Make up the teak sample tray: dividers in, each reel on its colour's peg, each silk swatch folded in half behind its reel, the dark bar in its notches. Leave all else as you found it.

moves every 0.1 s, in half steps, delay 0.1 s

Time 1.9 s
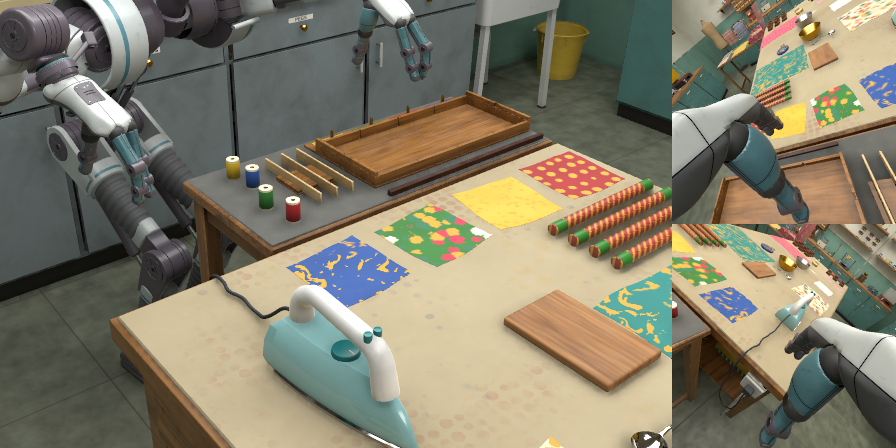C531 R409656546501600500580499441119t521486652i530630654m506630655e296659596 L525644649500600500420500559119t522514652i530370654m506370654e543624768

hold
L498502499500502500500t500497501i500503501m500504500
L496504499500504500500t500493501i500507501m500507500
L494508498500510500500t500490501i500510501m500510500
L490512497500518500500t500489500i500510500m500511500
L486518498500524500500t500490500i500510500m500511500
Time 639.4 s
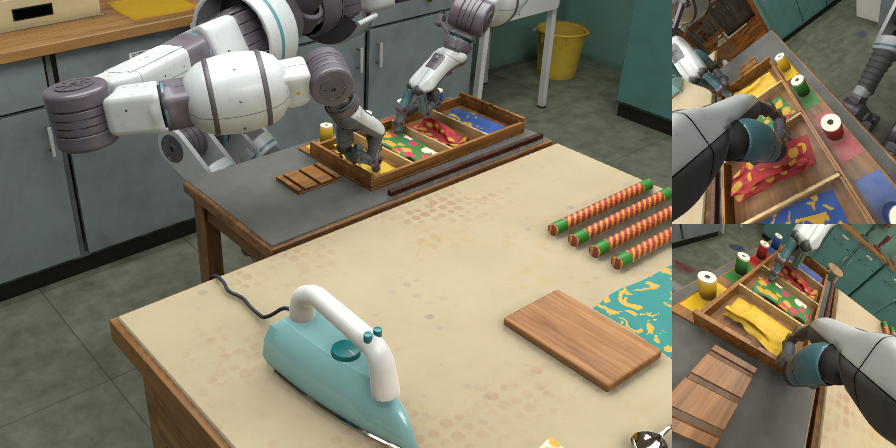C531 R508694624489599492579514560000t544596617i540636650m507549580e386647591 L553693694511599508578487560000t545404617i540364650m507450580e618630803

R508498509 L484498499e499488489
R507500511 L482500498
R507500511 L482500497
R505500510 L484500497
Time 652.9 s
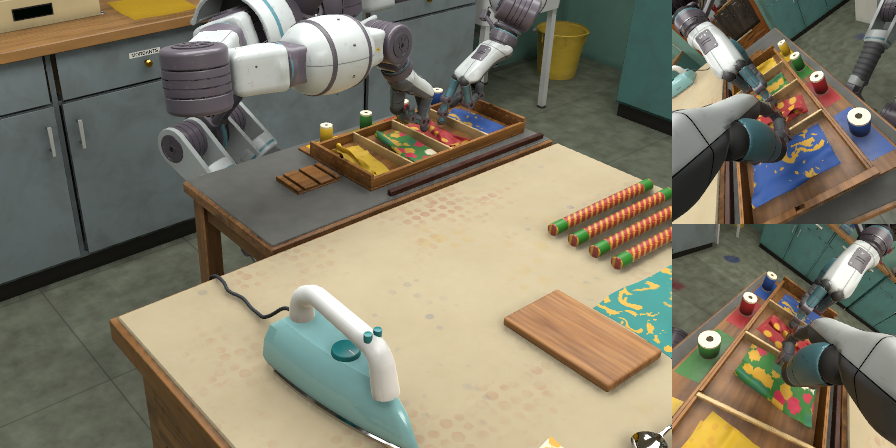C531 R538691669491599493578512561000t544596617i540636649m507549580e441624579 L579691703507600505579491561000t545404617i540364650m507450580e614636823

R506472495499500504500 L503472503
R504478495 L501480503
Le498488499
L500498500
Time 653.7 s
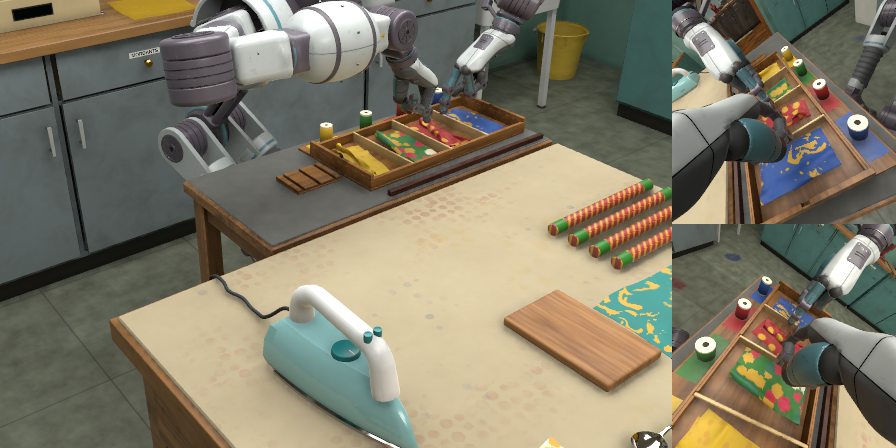C531 R539686668489599492578514561000t544596617i540636649m507549580e441622579 L580686704507600505579491561000t545404617i540364650m507450580e613634824

L546500527501500498500
L554500529
L549504526
L538510520503500499500e494504519
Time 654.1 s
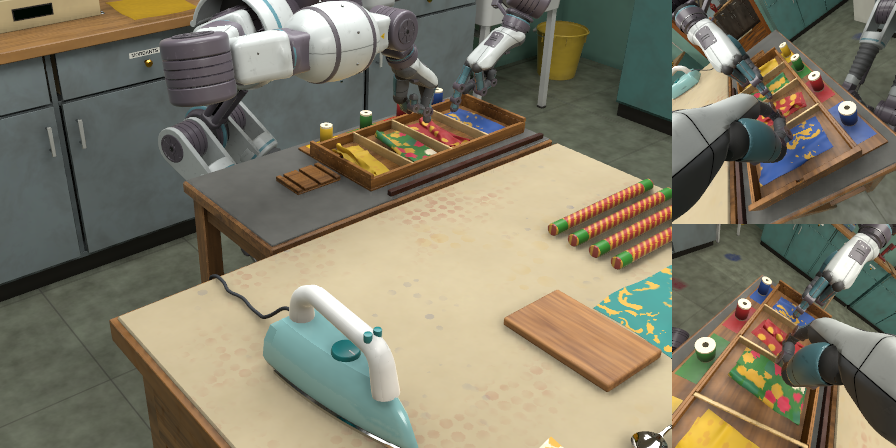C531 R539686668489599492578514561000t544596617i540636649m507549580e441622579 L589686709507600505579491561000t545404617i540364650m507450580e611636830

L527518513e496500513
L520524508
L513524504
L507522504
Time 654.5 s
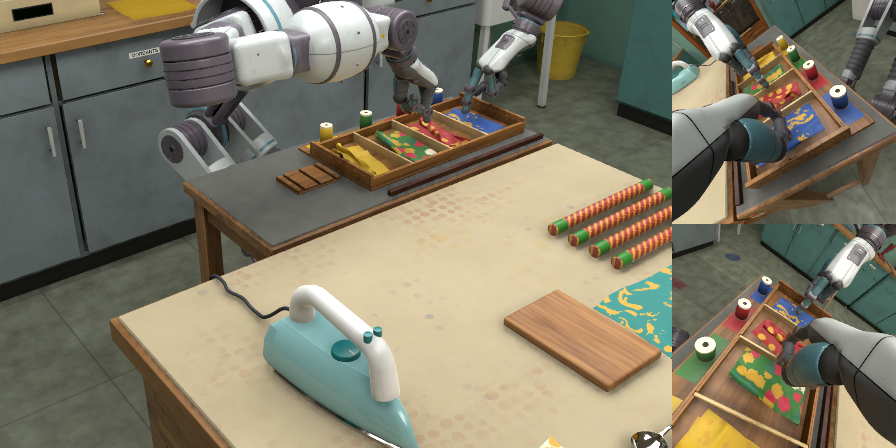C531 R539686668489599492578514561000t544596617i540636649m507549580e441622579 L595690711508599506579490561000t545404617i540364650m507450580e611637832

L502518501
L500516500
L498514499
L500512500
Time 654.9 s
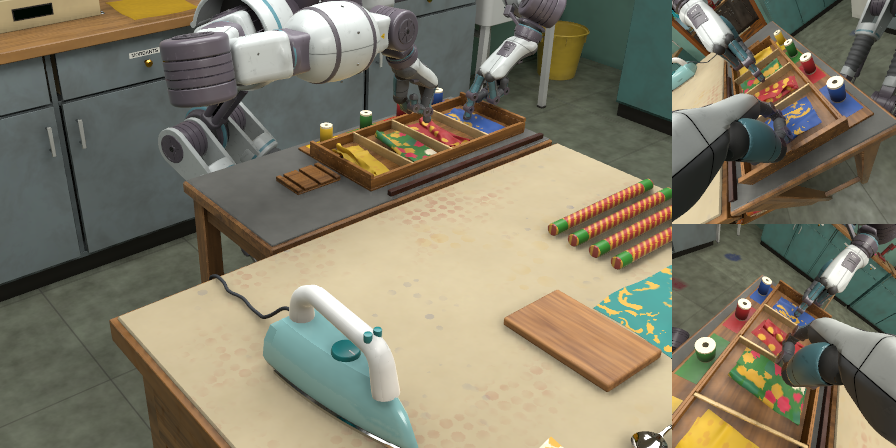C531 R539686668489599492578514561000t544596617i540636649m507549580e441622579 L595694712508599507579490561000t545404617i540364650m507450580e611639832

L500508500
L500506500
L500504500
hold
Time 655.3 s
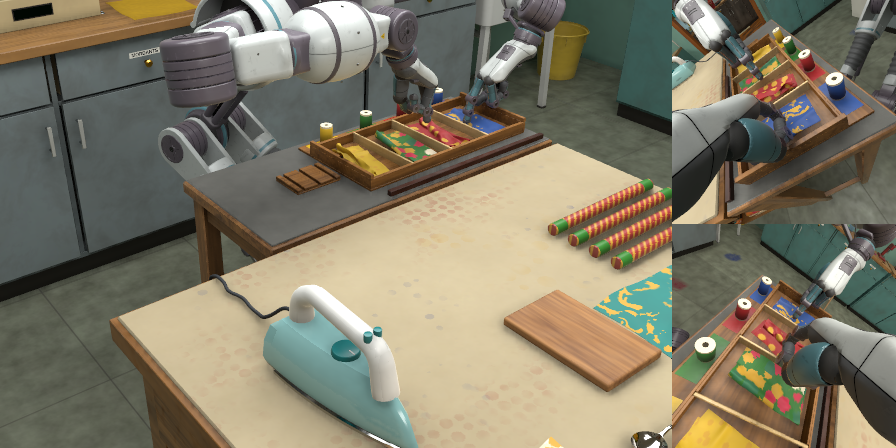C531 R539686668489599492578514561000t544596617i540636649m507549580e442622579 L595695712508599506579490561000t545404617i540364650m507450580e611639832

hold
L498502499i501500500
L497502497
L495500496i501499500
L493500496
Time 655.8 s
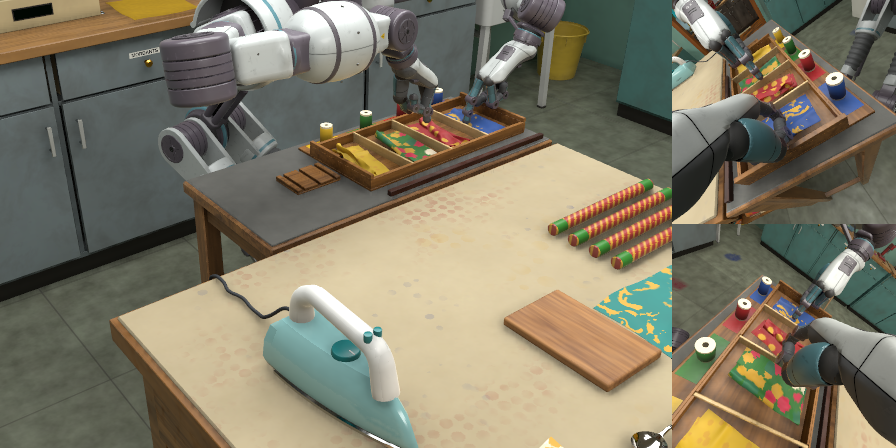C531 R539686668489599492578514561000t544596617i540636649m507549580e442622579 L595695711508600506579490561000t545404617i540365650m507450580e611639832

L491500495
L494500494
L494502494
L493502496i499500500
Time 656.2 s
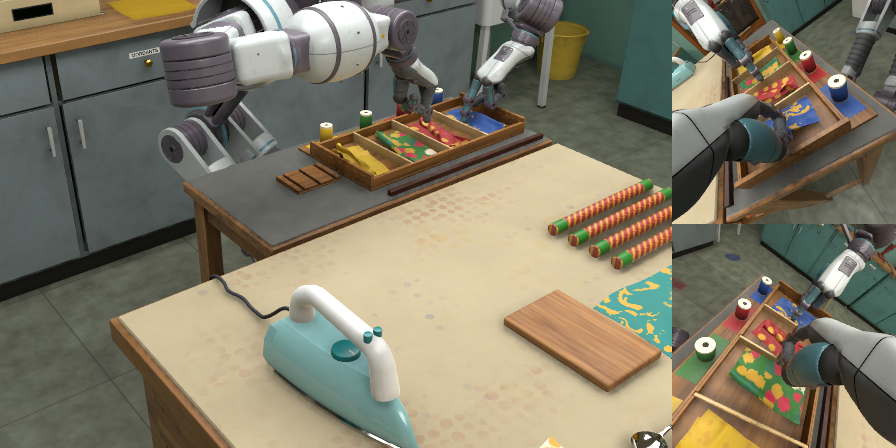C531 R539686668489599492578514561000t544596617i540636649m507549580e441622579 L593695710508599506579490561000t545404617i541364650m507450580e611639831

L493500496
L493500496
L495502496i500499499
hold
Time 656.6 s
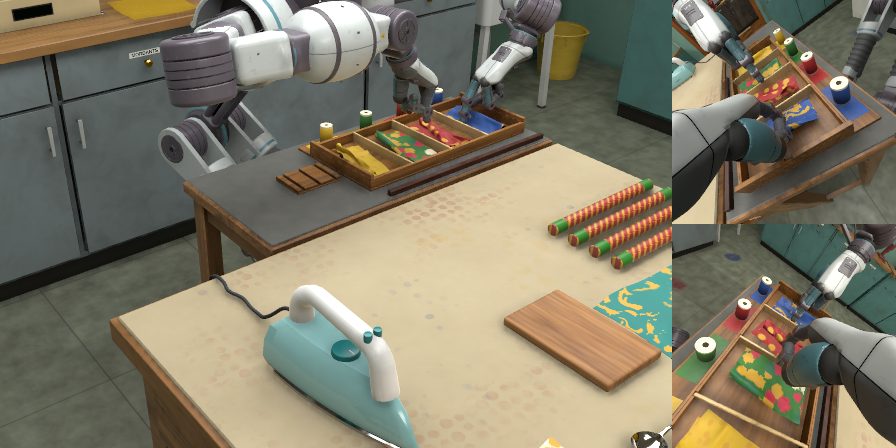C531 R539686668489599492578514561000t544596617i540636649m507549580e442622579 L592695709508599506579490561000t545404617i540364650m507450580e612639830

Li500499499
hold
L500500500
hold
L500498500
L500496500
L500492500
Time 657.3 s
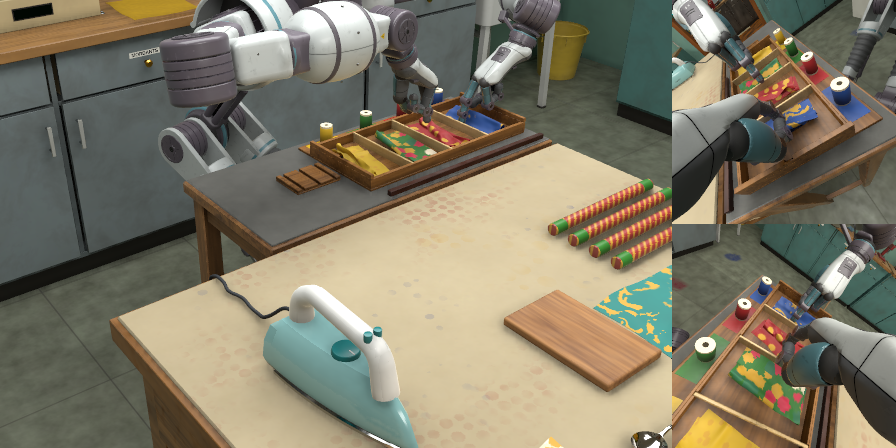C531 R539686668489599492578514561000t544596617i540636649m507549580e441622579 L592695709508599506579490561000t545404617i540364649m507450580e612639830

L500490500i500500501e499490502
L502486501e499486497
Re502500501 L502478501
L502466501i500501500
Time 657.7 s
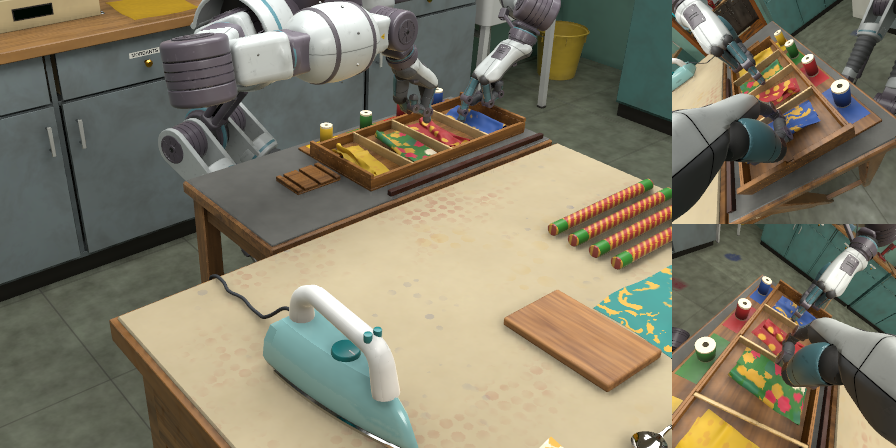C531 R539685668489599492578514561000t544596617i540636649m507549580e441621579 L592692709508599506579490561000t545404617i540363650m507450580e611637830

L501464503
L503456499
L503458499e499478496
L502464501
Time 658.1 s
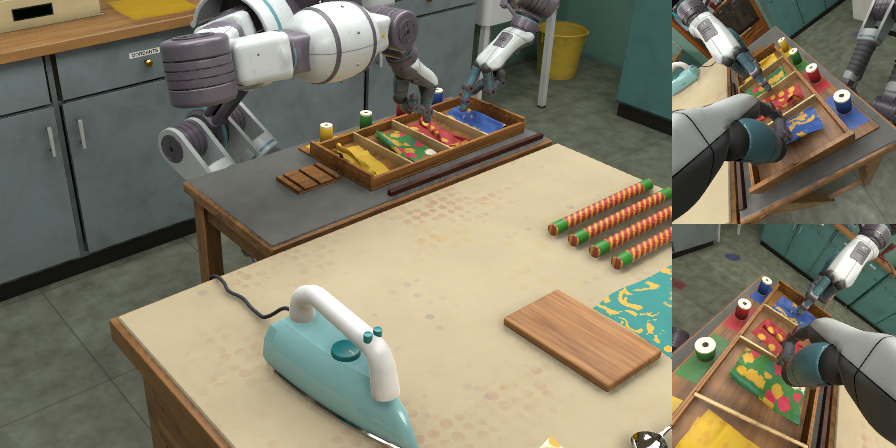C531 R539686668489599492578514561000t544596617i540636649m507549580e442622579 L592685709508599506579490561000t545404617i540364650m507450580e611634830

L500478500
L500494500
hold
hold
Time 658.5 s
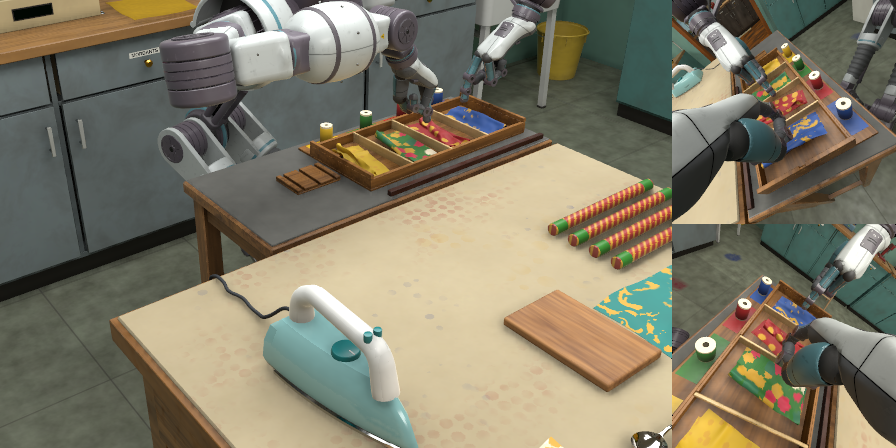C531 R539686668489599492578514561000t544596617i540636649m507549580e442622579 L592681710508599506579490561000t545404617i540364650m507450580e611633830

hold
hold
hold
hold
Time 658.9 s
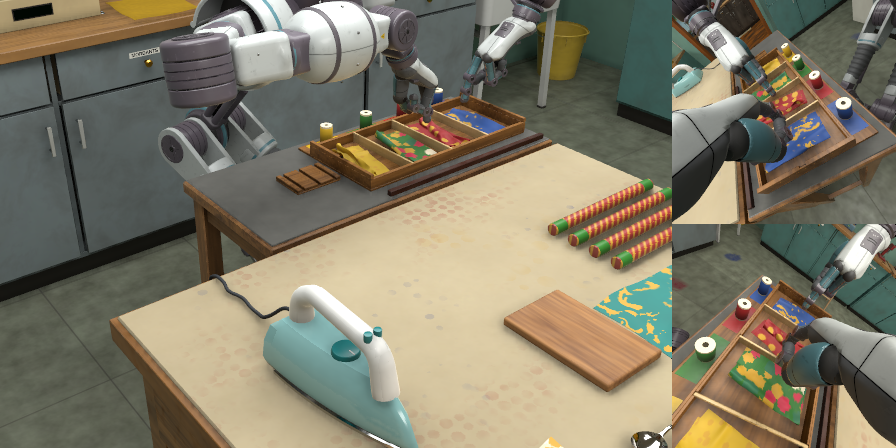C531 R539686668489599492578514561000t544596617i540636649m507549580e442622579 L592681710508599506579490561000t545404617i540364650m507450580e611633830

L508516507
L515530513
L520538517
L521538515
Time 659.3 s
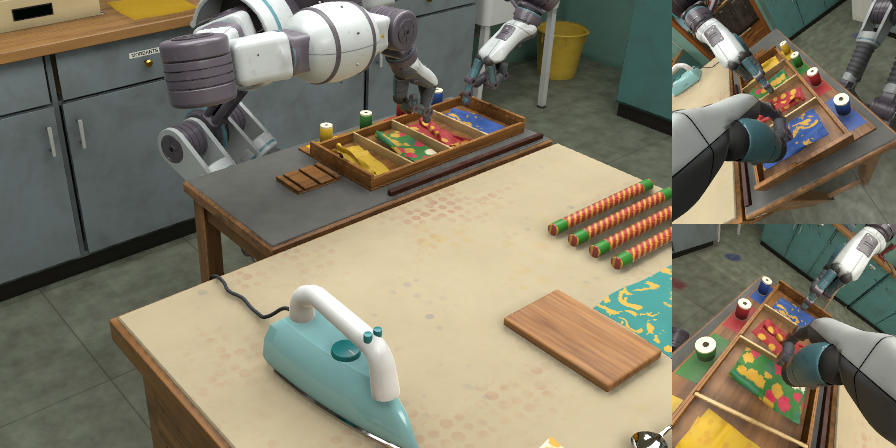C531 R539686668489599492578514561000t544596617i540636649m507549580e441622579 L594685711508599506579490561000t545404617i540364650m507450580e611636832

L515534511
L510528507
L507522504e498502508
L503518503
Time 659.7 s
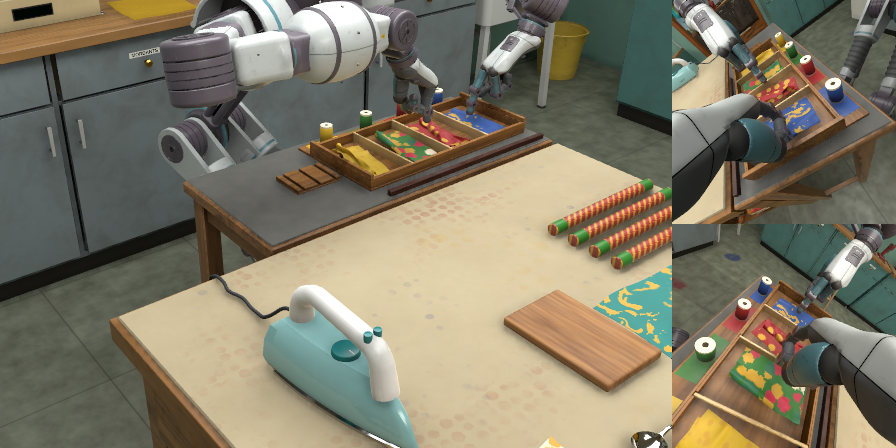C531 R539686668489599492578514561000t544596617i540636649m507549580e441622579 L597691713508599506579490561000t545404617i540364650m507450580e610638833

L501516503
L499514502
L500510500
L500506500
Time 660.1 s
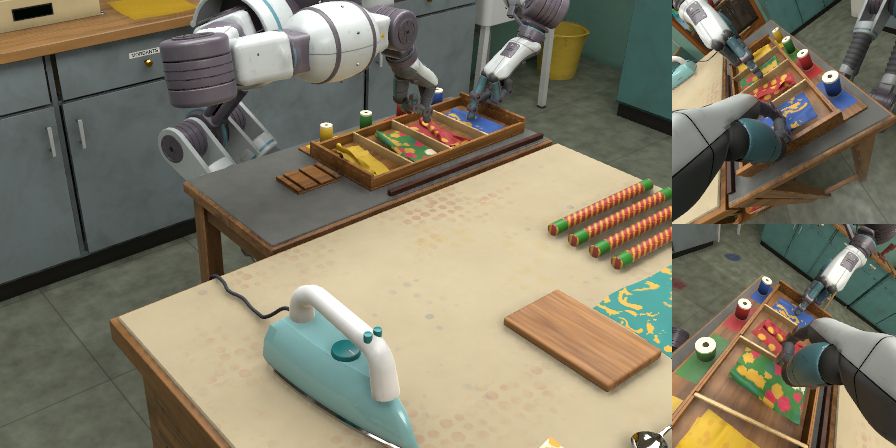C531 R539686668489599492578514561000t544596617i540636649m507549580e442622579 L598694714508599506579490561000t545404617i540364650m507450580e610639834

L498504499
L497504497
L495502496
L495500496
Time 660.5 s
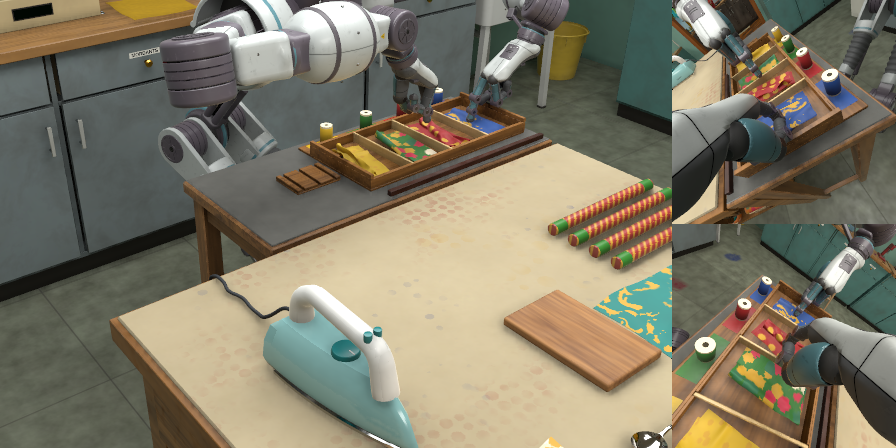C531 R539686668489599492578514561000t544596617i540636649m507549580e442622579 L597695713508599506579490561000t545404617i540364650m507450580e610639833

L494500494
L492500493
L492502493i500499500
L492502493
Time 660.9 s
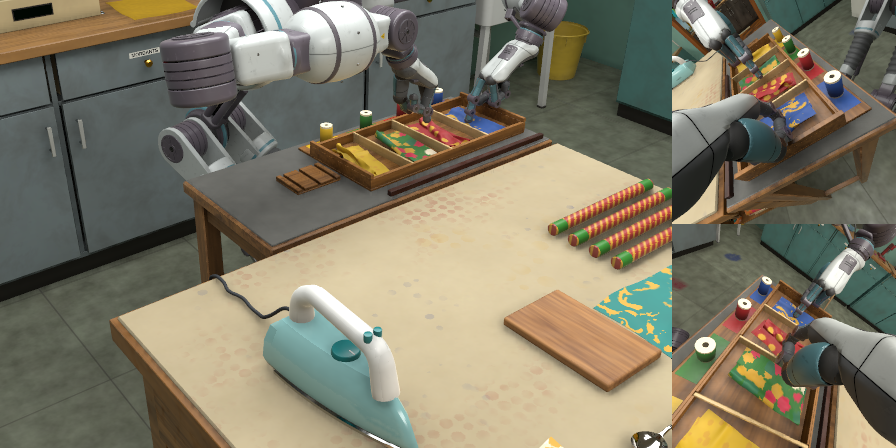C531 R539686668489599492578514561000t544596617i540636649m507549580e442622579 L596695712508599507579490561000t545404617i540364650m507450580e611639832

L492500493
L492500493
L492500493
L490500493
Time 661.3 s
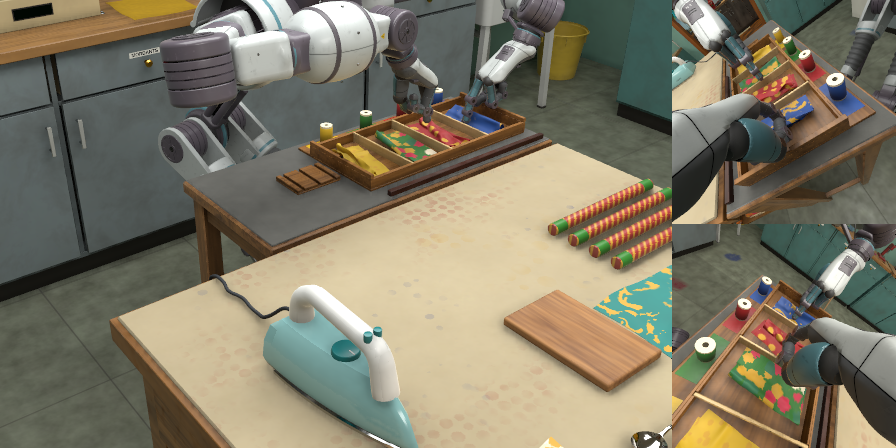C531 R539686668489599492578514561000t544596617i540636649m507549580e442622579 L594695711508599506579490561000t545404617i540364650m507450580e611639831

L490502493
L492502493
L495500496
Li500499499
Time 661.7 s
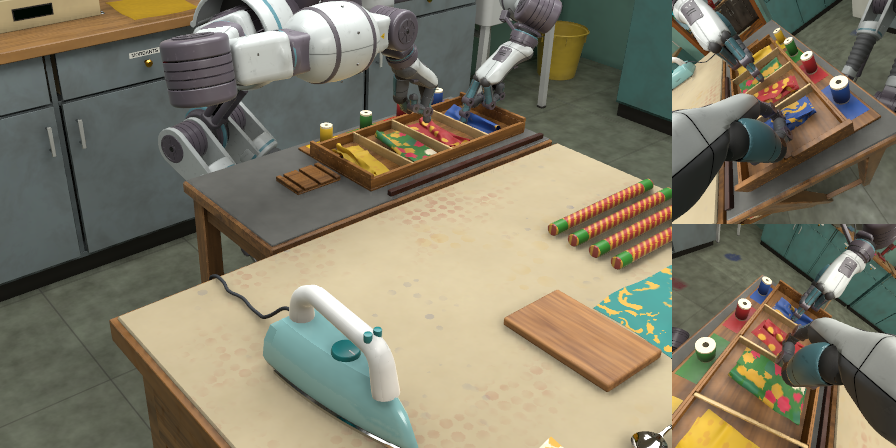C531 R539686668489599492578514561000t544596617i540636649m507549580e442622579 L592695710508599506579490561000t545404617i540364650m507450580e612639830

hold
hold
L501500503
L505500504
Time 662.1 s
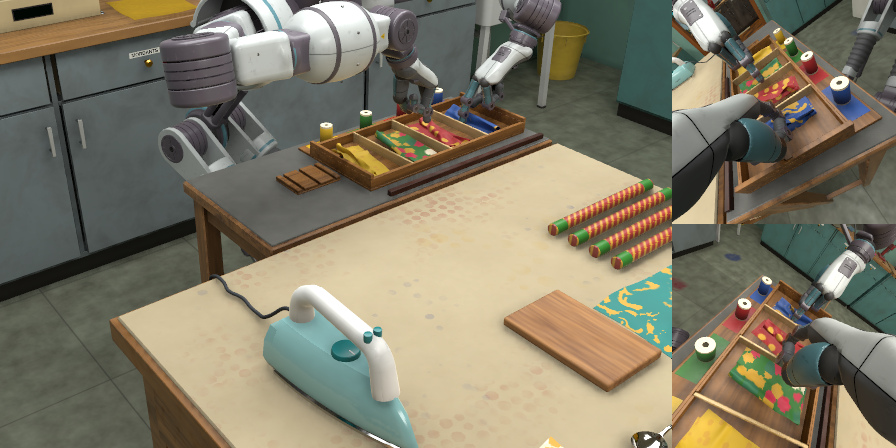C531 R539686668489599492578514561000t544596617i540636649m507549580e442622579 L592695710508599506579490561000t545404617i540364649m507450580e612639830

L507500504i501500500
L507500504i500500501
L505500504e498492508
L505500504
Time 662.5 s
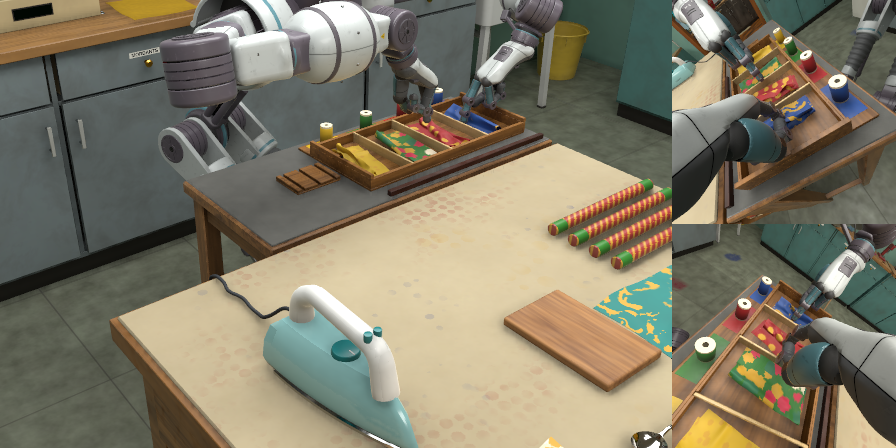C531 R539686668489599492578514561000t544596617i540636649m507549580e442622579 L593695710508599506579490561000t545404617i540362649m507450580e611639831

L507500504i500502500
L507502504
hold
hold
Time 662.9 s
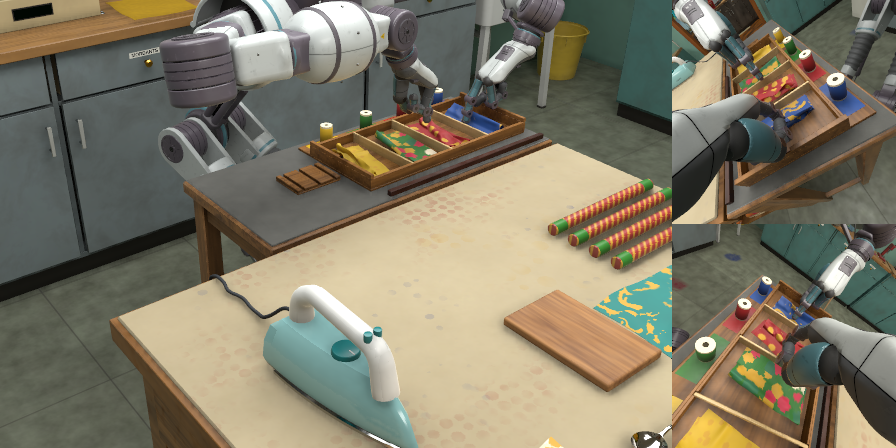C531 R539686668489599492578514561000t544596617i540636649m507549580e442622579 L594695711508599506579490561000t545404617i540364649m507450580e611639832

hold
L501500503
L505500506
hold
L505500504
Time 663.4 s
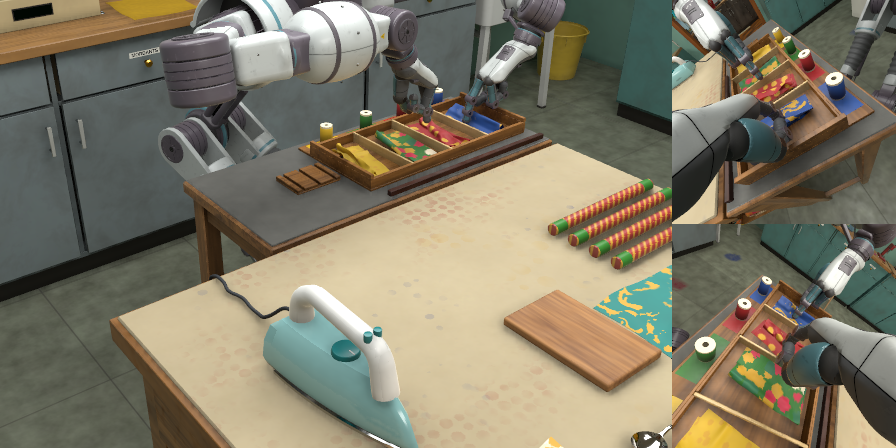C531 R539686668489599492578514561000t544596617i540636649m507549580e442622579 L595695712508599506579490561000t545404617i540364649m507450580e611639832

hold
hold
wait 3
L500498500
L500494500
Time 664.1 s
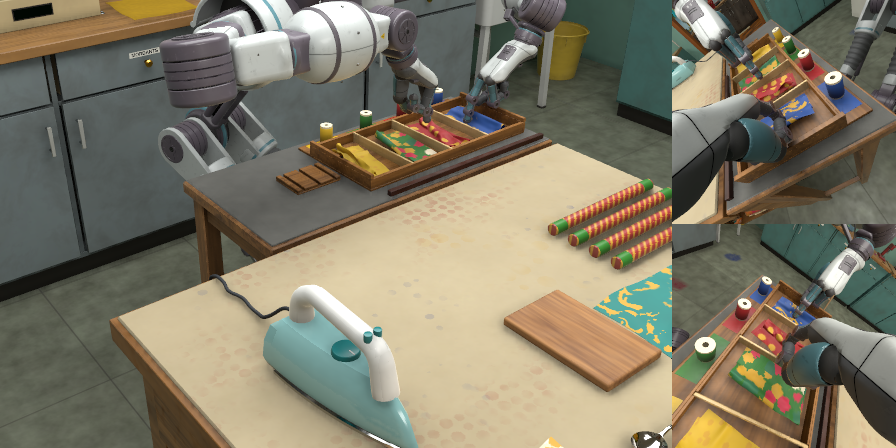C531 R539686668489599492578514561000t544596617i540636649m507549580e442622579 L595695712508599506579490561000t545404617i540364649m507450580e611639832

L500490500
L500488500
L499478497
L495468496
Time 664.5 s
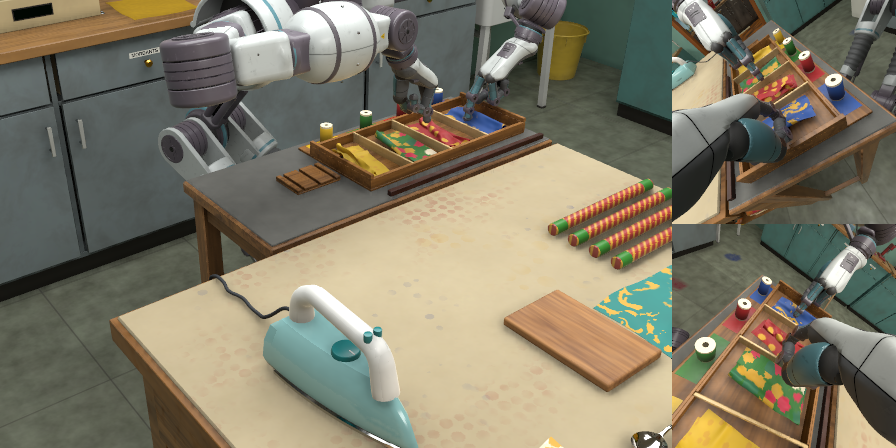C531 R539686668489599492578514561000t544596617i540636649m507549580e442622579 L595693712508599506579490561000t545404617i540364649m507450580e611638832

L492460493
L492458493e501476490
L492458493
L494462494
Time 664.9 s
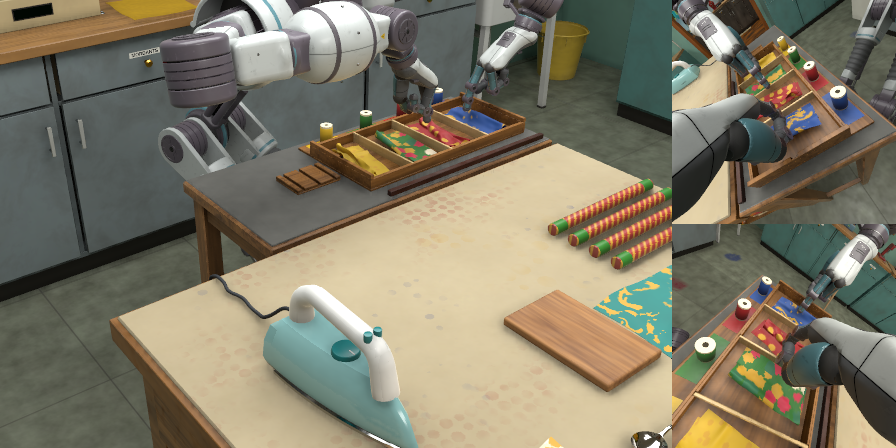C531 R539686668489599492578514561000t544596617i540636649m507549580e442622579 L594685711508599506579490561000t545404617i540364649m507450580e611634831

L495478496
hold
L500500500
hold
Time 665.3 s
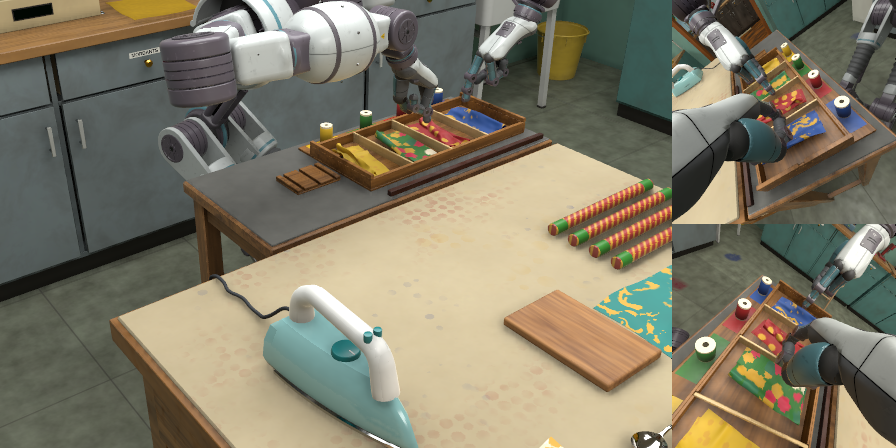C531 R539686668489599492578514561000t544596617i540636649m507549580e442622579 L593681710508599506579490561000t545404617i540364649m507450580e611633830

hold
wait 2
L517508493
L532516485
L541522482
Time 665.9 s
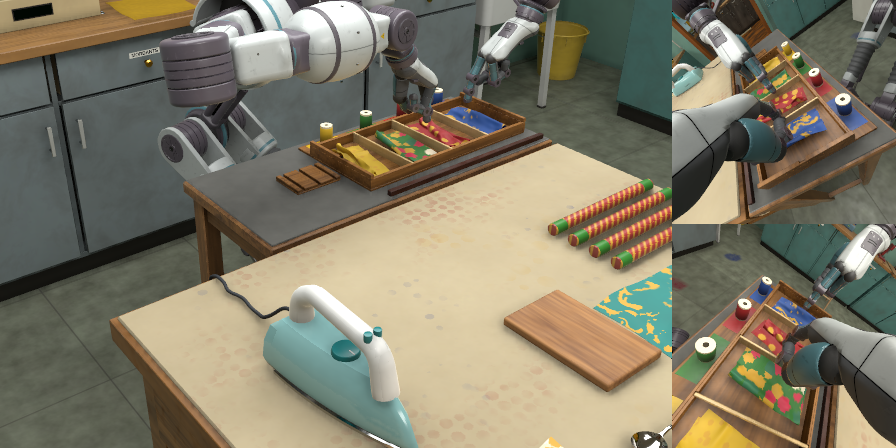C531 R538686668489599492578514561000t544596617i540636649m507549580e441622579 L596682709508599506579490561000t545404617i540364649m507450580e612634829

L541522482
L540520481e507504483
L537520482e507498479
L534518485e505502483
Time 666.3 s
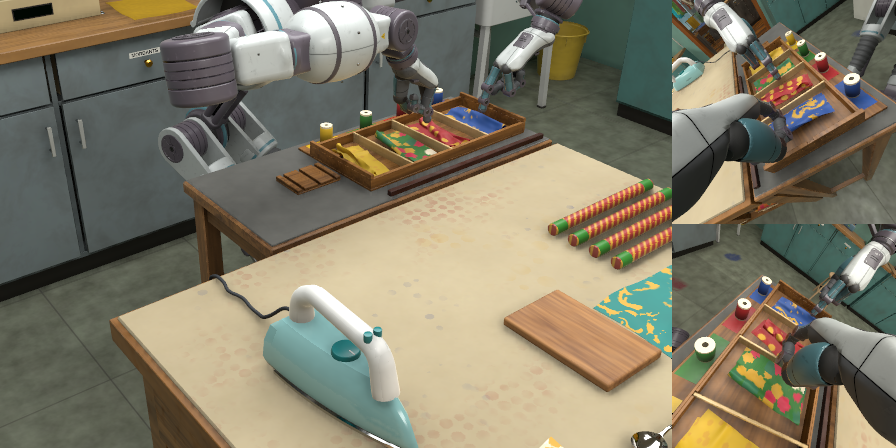C531 R539686668489599492578514561000t544596617i540636649m507549580e442622579 L604687705508599507579490561000t545404617i540364649m507450580e613636825

Re502502501 L527520487
L518522495
L513522500
L508514502
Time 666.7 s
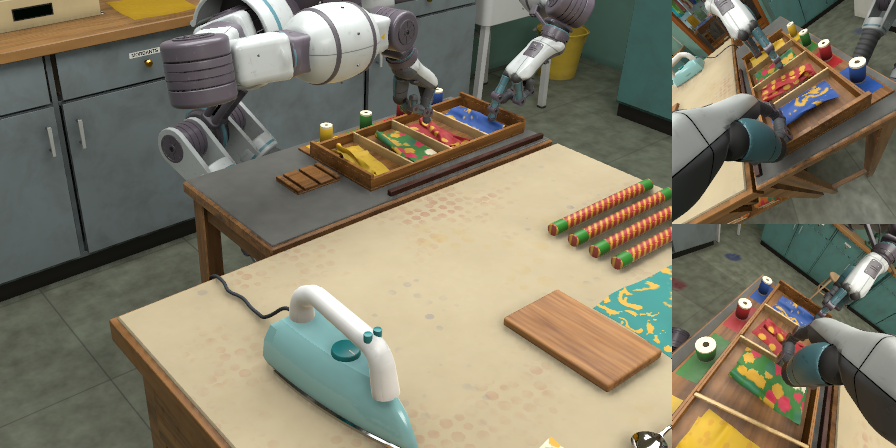C531 R539686668489599492578514561000t544596617i540636649m507549580e442622579 L609691704508599507579490561000t545404617i540364649m507450580e614638823

L505514504
L505510504e499498504
L505510504e499496504
L505510504
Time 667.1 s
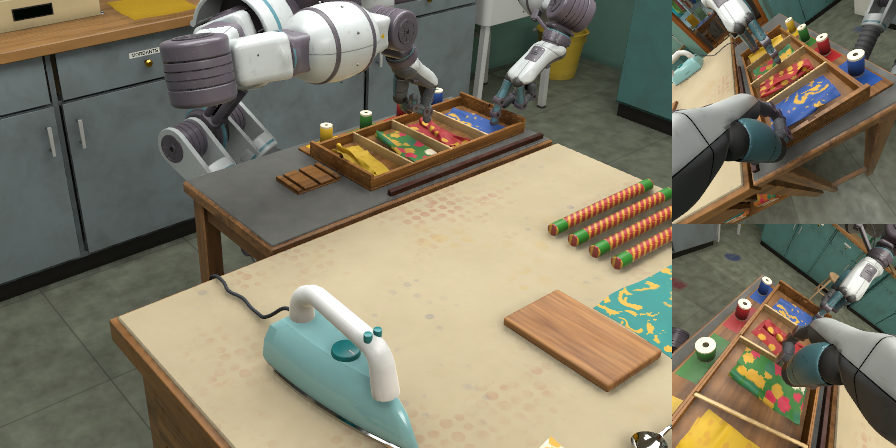C531 R539686668489599492578514561000t544596617i540636649m507549580e442623579 L610693704508599506579490561000t545404617i540364649m507450580e614638823

L503510503
L501508503
L502506501
hold
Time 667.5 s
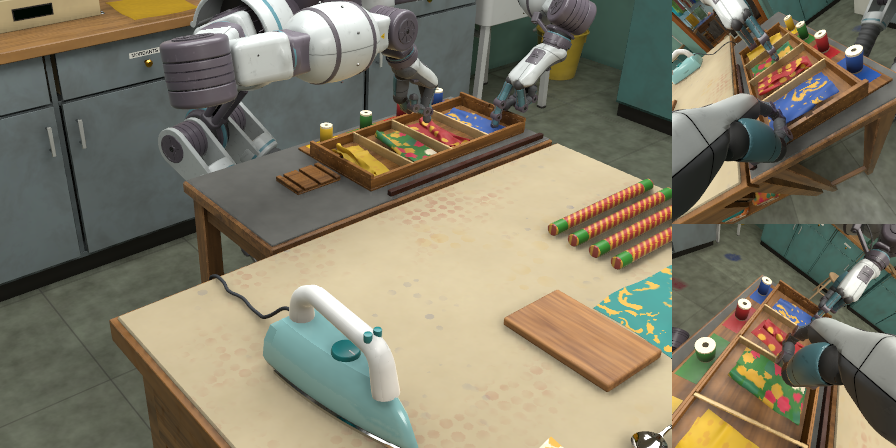C531 R539686668489599492578514561000t544596617i540636649m507549580e442623579 L611695705508599506579490561000t545404617i540364649m507450580e614639824

L500502500
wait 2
L500496500
L500492500
L498488499
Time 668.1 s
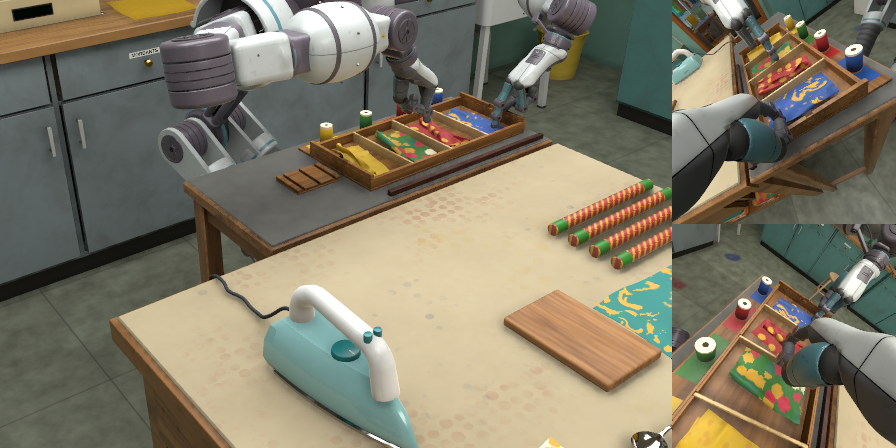C531 R539686668489599492578514561000t544596617i540636649m507549580e442623579 L611694705508599506579490561000t545404617i540364649m507450580e614639824

L495486503
L490482505
L486478510
L481478513
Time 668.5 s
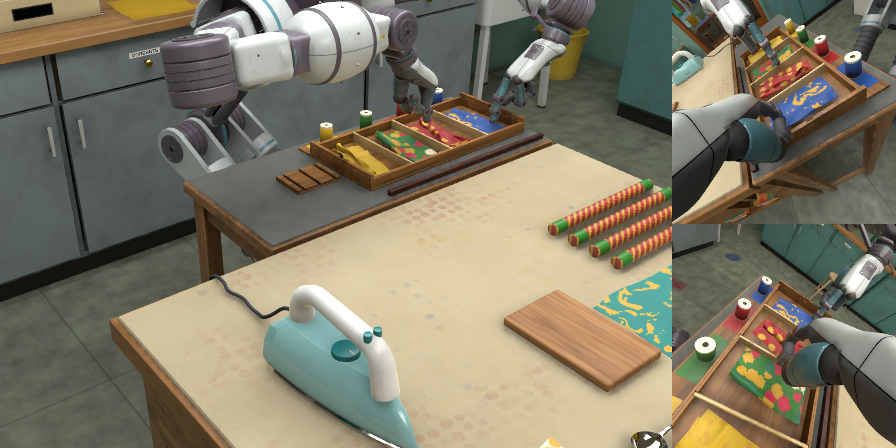C531 R539686668489599492578514561000t544596617i540636649m507549580e442623579 L609691706508599506579490561000t545404617i540364649m507450580e613638825

L478482516
L476492522e490490524
L472498529
L471502531
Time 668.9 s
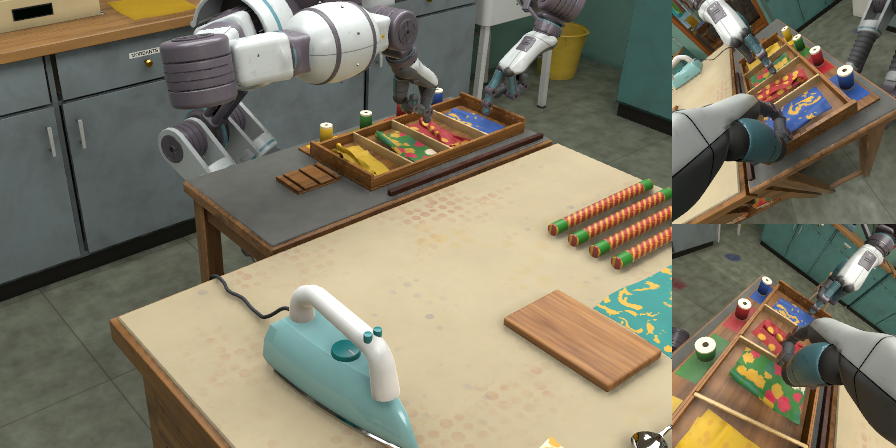C531 R539686668489599492578514561000t544596617i540636649m507549580e442622579 L604689710508599506579489561000t545404617i540364649m507450580e611636830

L476506528
L486512519
L494516513
L500516506
